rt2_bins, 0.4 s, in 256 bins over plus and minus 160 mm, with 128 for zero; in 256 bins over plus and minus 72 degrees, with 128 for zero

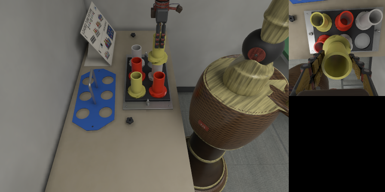R 143 -430 328, 1 1 -100, -57 -82 -1, 64. Base. Camera 700 205 895, -38 -51 -77, -81 59 1

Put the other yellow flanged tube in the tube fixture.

0 83 69 134 128 128 128 148 128 128 128
